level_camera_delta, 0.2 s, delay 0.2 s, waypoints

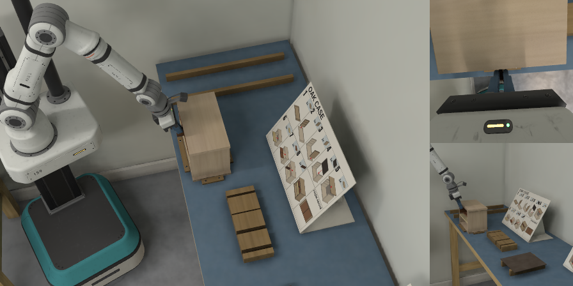R -186 1517 1172, 33 94 7, 22 0 -98, 8. Base. Camera 1680, -3 81 59, 100 4 0

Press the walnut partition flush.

R483505496500500500510 B500500500
